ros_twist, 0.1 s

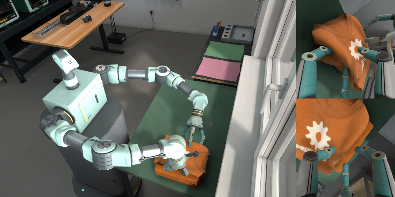R 629 -94 104, -1 17 -99, 5 -98 -17, 54, tips 0 -36 147, 30 17 147, -31 17 146. L 648 73 94, 4 -80 -60, 3 -60 80, 70, tips 0 43 147, 36 -21 146, -38 -22 146. Base. Camera 796 -624 1094, -35 64 -68, 91 40 -9

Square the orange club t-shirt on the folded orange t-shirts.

right_twist: {linear: {x: -0.017, y: 0.016, z: -0.031}, angular: {x: -0.25, y: 0.04, z: -0.01}}
right_gripper: {position: 0.055}
right_thumb: {thumb_x: 0.000, thumb_y: 0.000, thumb_z: 0.000}
right_index: {index_x: 0.000, index_y: 0.000, index_z: 0.000}
right_middle: {middle_x: 0.000, middle_y: 0.000, middle_z: 0.000}
left_twist: {linear: {x: 0.000, y: 0.000, z: 0.000}, angular: {x: 0.00, y: 0.00, z: 0.00}}
left_gripper: {position: 0.070}
left_thumb: {thumb_x: 0.000, thumb_y: 0.000, thumb_z: 0.000}
left_index: {index_x: 0.012, index_y: -0.010, index_z: 0.001}
left_middle: {middle_x: 0.000, middle_y: 0.000, middle_z: 0.000}
cmd_vel: {linear: {x: 0.000, y: 0.000}, angular: {z: 0.00}}
